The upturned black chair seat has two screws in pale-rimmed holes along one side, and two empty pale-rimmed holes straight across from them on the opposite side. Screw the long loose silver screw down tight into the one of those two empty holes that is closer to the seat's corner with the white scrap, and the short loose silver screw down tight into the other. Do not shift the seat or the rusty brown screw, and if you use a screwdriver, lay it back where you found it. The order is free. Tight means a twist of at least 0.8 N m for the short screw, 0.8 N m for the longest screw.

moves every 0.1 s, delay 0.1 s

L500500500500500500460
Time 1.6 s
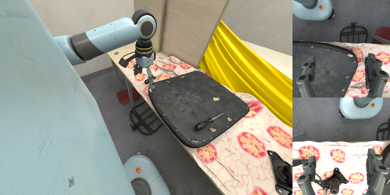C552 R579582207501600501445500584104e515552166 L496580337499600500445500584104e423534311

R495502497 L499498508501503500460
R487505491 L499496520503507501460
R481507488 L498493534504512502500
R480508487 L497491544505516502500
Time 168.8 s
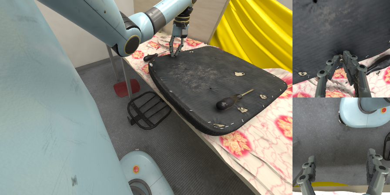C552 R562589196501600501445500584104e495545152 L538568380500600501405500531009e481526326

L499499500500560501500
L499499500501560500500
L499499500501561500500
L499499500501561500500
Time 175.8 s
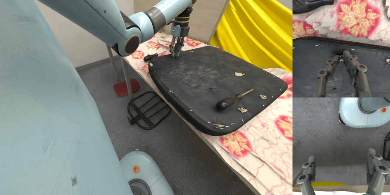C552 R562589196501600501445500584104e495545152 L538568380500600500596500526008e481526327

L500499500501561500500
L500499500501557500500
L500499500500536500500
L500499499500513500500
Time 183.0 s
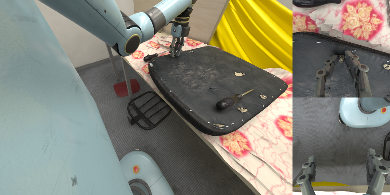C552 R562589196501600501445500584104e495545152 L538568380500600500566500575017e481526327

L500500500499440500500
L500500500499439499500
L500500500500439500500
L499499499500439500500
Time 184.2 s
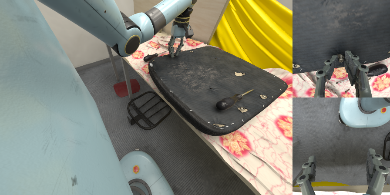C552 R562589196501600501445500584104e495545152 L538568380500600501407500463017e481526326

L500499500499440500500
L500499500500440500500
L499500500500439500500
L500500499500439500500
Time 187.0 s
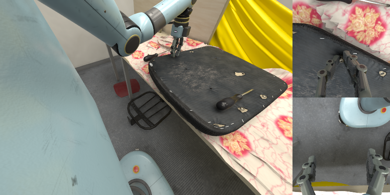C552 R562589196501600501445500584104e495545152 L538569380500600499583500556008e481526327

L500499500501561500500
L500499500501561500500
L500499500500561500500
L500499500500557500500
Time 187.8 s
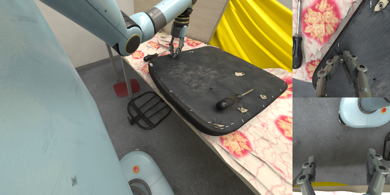C552 R562589196501600501445500584104e495545152 L538569380500600499582500442008e481526327

L500499499500496500509
L500499499500475500500
L500499500500453500500
L500500500500442500500
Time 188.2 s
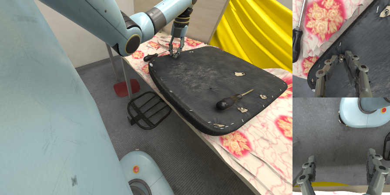C552 R562589196501600501445500584104e495545152 L538568380500600499596500474017e481526327

L500500500500439500500
L500499500500439500500
L500499500499440500500
L499499500499440499500
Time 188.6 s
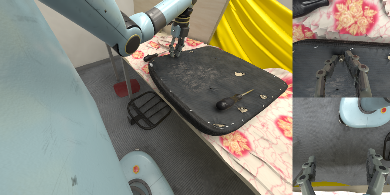C552 R562589196501600501445500584104e495545152 L538568380500600500581500558017e481526327

L499500500500439500500
L500500500500439500500
L501500499500440500500
L500499500499440500500
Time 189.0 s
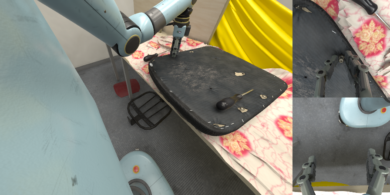C552 R562589196501600501445500584104e495545152 L538568380500600500516500599017e481526326

L499499500499439500500
L499499500500439500500
L500500499500440500500
L500500500500440499500
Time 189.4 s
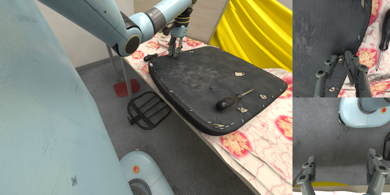C552 R562589196501600501445500584104e495545152 L538568380500600500434500575017e481526326

L500500500500439499500
L500500500499439500500
L500500500499440500500
L500499500500440500500
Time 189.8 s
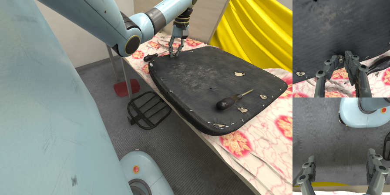C552 R562589196501600501445500584104e495545152 L538568380500600500401500484017e481526326

L500499500500439500500
L500499500500439500500
L500500500500440499500
L500500499500440499500
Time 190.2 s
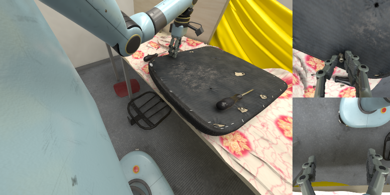C552 R562589196501600501445500584104e495545152 L538568380499600500450500413017e481526326

L499500499499439500500
L500499500499439500500
L500499500500448500491
L500499500501489500500
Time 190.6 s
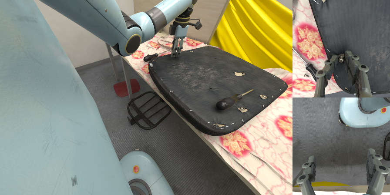C552 R562589196501600501445500584104e495545152 L538568380499600499524500403017e481526326

L499500500501533500500
L500500499500556500500
L500500499500561500500
L500500499500561500500
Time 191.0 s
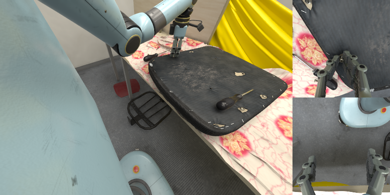C552 R562589196501600501445500584104e495545152 L538568380500600500468500405009e481526326

L499499499500561500500
L499499499500561501500
L499500500501561501500
L499499500501560500500
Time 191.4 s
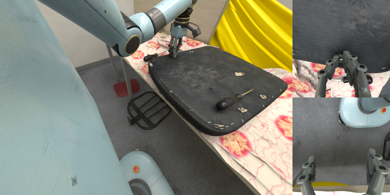C552 R562589196501600501445500584104e495545152 L538569380500600501406500466009e481526326

L499499500500560500500
L499500500500561501500
L499499500501561501500
L499499500501560500500
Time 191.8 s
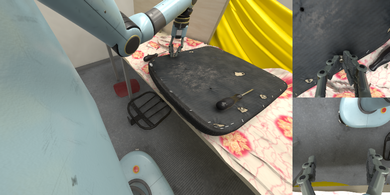C552 R562589196501600501445500584104e495545152 L538569380500600500414500551009e481526326

L499499500500560500500
L499499500500561501500
L499499500501561501500
L500499500501561500500
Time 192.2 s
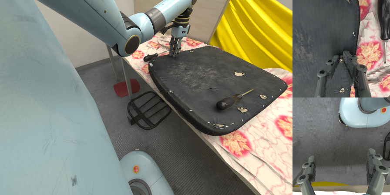C552 R562589196501600501445500584104e495545152 L538569380500600500486500599009e481526326

L500499501500560500500
L500499501500560500500
L500499500501561500500
L500499500501561500500
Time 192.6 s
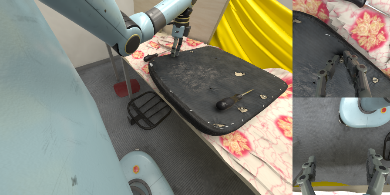C552 R562589196501600501445500584104e495545152 L538569380500600499568500573009e481526326

L500499500501561500500
L500499500500560500500
L500499500500560500500
L500499500500561500500
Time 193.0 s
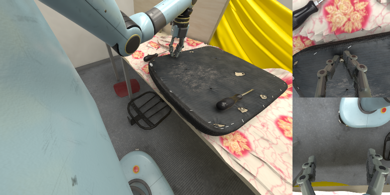C552 R562589196501600501446500584104e495545152 L538569380500600499600500504009e481526326

L500499500501557500500
L500499500500536500500
L500499499500513500500
hold
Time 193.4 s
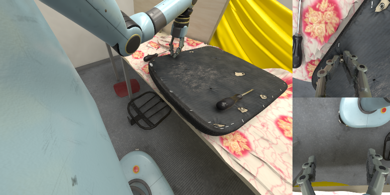C552 R562589196501600501445500584104e495545152 L538569380499600499582500442009e481526326

hold
L500499499500475499508
L500499500500451499500
L500499500499441500500
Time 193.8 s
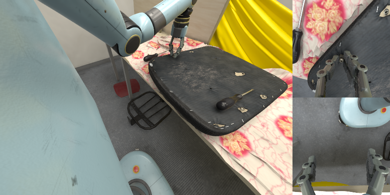C552 R562589196501600501445500584104e495545152 L538569380500600500596500474017e481526326

L500500500499440500500
L500500500500439500500
L499500500500439500500
L500500499499439500500
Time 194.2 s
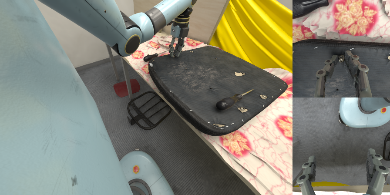C552 R562589196501600501445500584104e495545152 L538569380500600500587500549017e481526326

L500500500499439500500
L500499500500440500500
L499499500500440500500
L500500499500439500500
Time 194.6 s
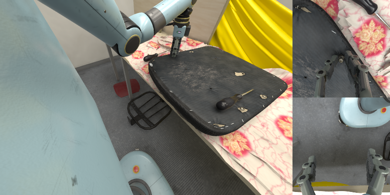C552 R562589196501600501445500584104e495545152 L538569380500600500506500600017e481526326

L500500500499439500500
L500500500499440499500
L499499500500440500500
L499499500500439500500
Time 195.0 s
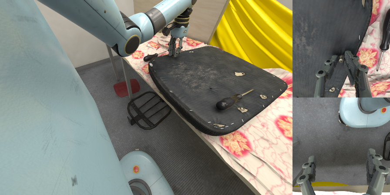C552 R562589196501600501445500584104e495545152 L538569380500600500426500567017e481526326

L500499500500439500500
L500500500500440500500
L500500499499440499500
L500500499499439499500
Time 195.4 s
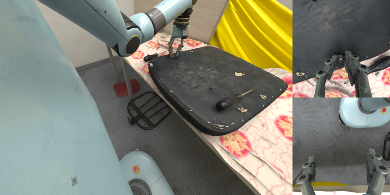C552 R562589196501600501445500584104e495545152 L538569380500600500401500484017e481526326

L500499500500439500500
L500499500500440500500
L500500500500440500500
L500500500500439500500
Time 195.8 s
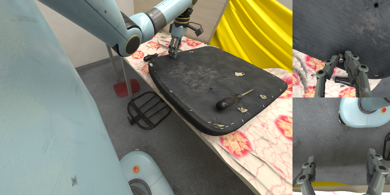C552 R562589196501600501445500584104e495545152 L538569380500600500441500420017e481526326

L500499500500439500500
L500499500500440499500
L500500500500448499492
L500500500500489500500
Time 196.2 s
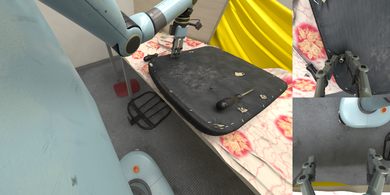C552 R562589196501600501445500584104e495545152 L538569380500600500532500405016e481526326

L500500500500533500500
L500499499500556500497
L499499499500561500500
L499499499500561500500
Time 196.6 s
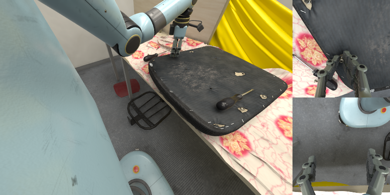C552 R562589196501600501445500584104e495545152 L538569380500600500479500402008e481526326

L499499499501561500500
L499499500501561501500
L499499500500560501500
L499499500500560501500
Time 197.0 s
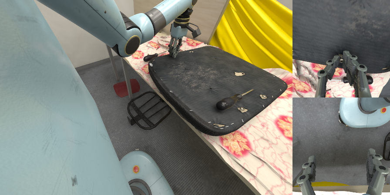C552 R562589196501600501445500584104e495545152 L538569380500600500406500465008e481526326

L499499500500561500500
L499499500501561500500
L499499500501560500500
L499499500501560500500
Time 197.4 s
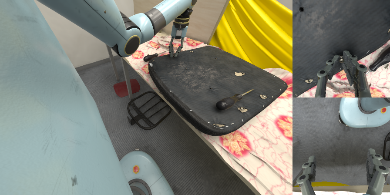C552 R562589196501600501445500584104e495545152 L538569380501600500409500542008e481527326

L499499500501561501500
L499499500501561501500
L499499500500560500500
L499499501500560500500
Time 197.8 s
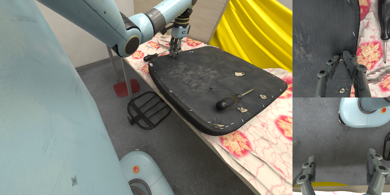C552 R562589196501600501445500584104e495545152 L538569380501600500486500599008e480527326

L500499501501561500500
L500499500501561500500
L500499500501561500500
L500499500501561500500
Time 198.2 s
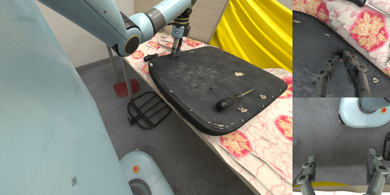C552 R562589196501600501445500584104e495545152 L538569380501600499568500573008e481526326

L500499500501560500500
L500499500501560500500
L500499500501561500500
L500499500500561500500
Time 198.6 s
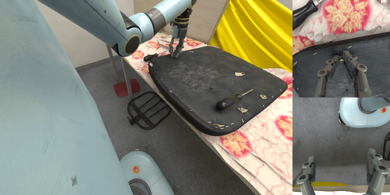C552 R562589196501600501446500584104e495545152 L538569380500600500600500493008e481526326

L500499500500556500500
L500499500500536500500
hold
hold
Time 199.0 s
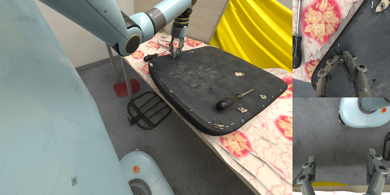C552 R562589196501600501445500584104e495545152 L538569380500600499582500442008e481526327

L500499499501500500500
hold
L500499499500500500500
L500499499500496500509
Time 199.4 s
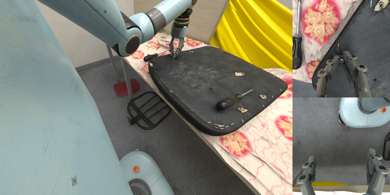C552 R562589196501600501445500584104e495545152 L538569380500600500582500442008e481526326

L500499499500475500500
L500499499499453500500
L500499500499442500500
L500499501500440500500
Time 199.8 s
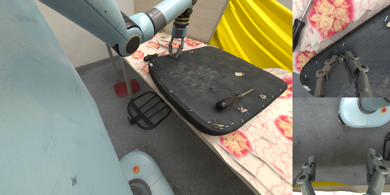C552 R562589196501600501445500584104e495545152 L538569380500600499600500495017e481526326

L500500500500439500500
L499500500500439500500
L499500500500439500500
L500499500500440500500
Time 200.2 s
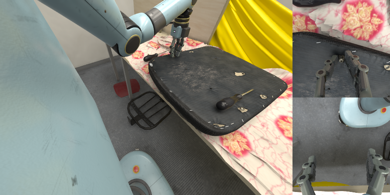C552 R562589196501600501445500584104e495545152 L538569380500600500566500575017e481526326

L500499499499440499500
L500500500499439499500
L500500500500439500500
L500500500500440500500
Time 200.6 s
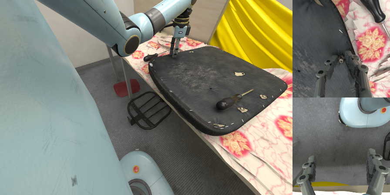C552 R562589196501600501445500584104e495545152 L538569380500600500483500599017e481526326

L500499499500440500500
L499499500499439500500
L500499500499439499500
L500500500500440500500
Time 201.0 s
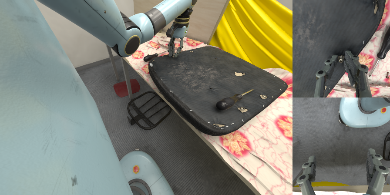C552 R562589196501600501445500584104e495545152 L538569380500600500419500558017e481527326

L500500500500440500500
L500500500500439500500
L500500500499439499500
L500499499499440499500
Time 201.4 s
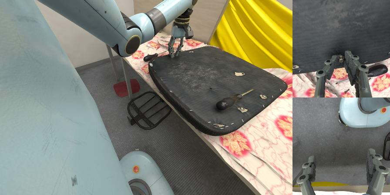C552 R562589196501600501445500584104e495545152 L538569380500600500407500463017e481526326

L499499500500440500500
L500500500500439500500
L500500500500439500500
L500499500500440500500
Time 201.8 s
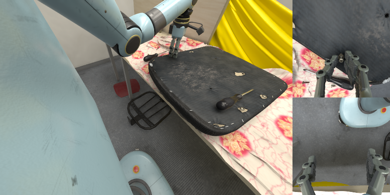C552 R562589196501600501445500584104e495545152 L538569380499600500471500404017e481526326

L500499500500440500500
L500500499500448499491
L500500499500489499500
L499500500500533500500
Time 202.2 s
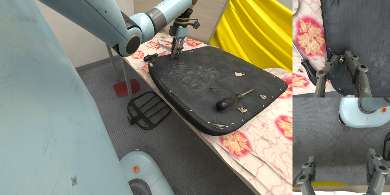C552 R562589196501600501445500584104e495545152 L538569380500600500530500405009e481526326

L500499500500556501500
L500499499500561501500
L500499499500561500500
L499499499500561500500
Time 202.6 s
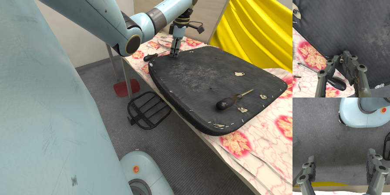C552 R562589196501600501445500584104e495545152 L538569380499600500448500415009e481526326

L499499499500561500500
L499499500500560500500
L499499500501560500500
L499499500501561500500
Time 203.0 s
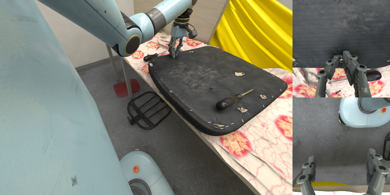C552 R562589196501600501445500584104e495545152 L538569380500600500401500487008e481527326

L499499500501561501500
L499499500500560501500
L499499500500560500500
L499499500500561500500
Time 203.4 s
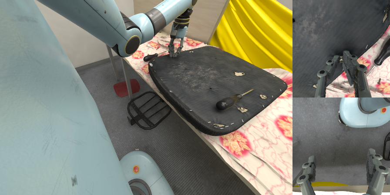C552 R562589196501600501445500584104e495545152 L538569380500600500427500569008e481526326

L499499500501561500500
L499499500501561500500
L499499501501560500500
L500499501501560500500
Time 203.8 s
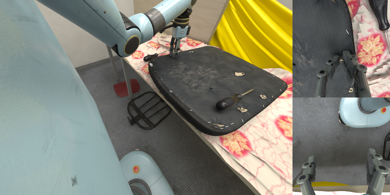C552 R562589196501600501445500584104e495545152 L538569380501600500508500600008e480527326

L500499500501561500500
L500499500501561500500
L500499500501560500500
L500499500501560500500
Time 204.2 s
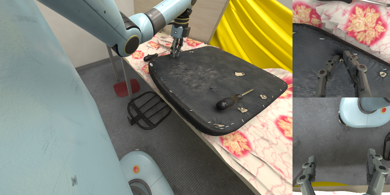C552 R562589196501600501445500584104e495545152 L538569380501600500583500556008e481526326

L500499500501561500500
L500499500500561501500
L500499500500561501500
L500499500501557500500
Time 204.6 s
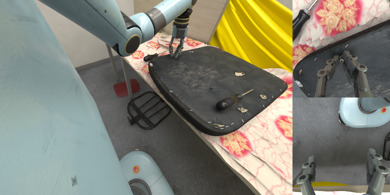C552 R562589196501600501446500584104e495545152 L538569380499600499596500471008e481526326

L500499500501536499500
L500499499500513500500
hold
hold
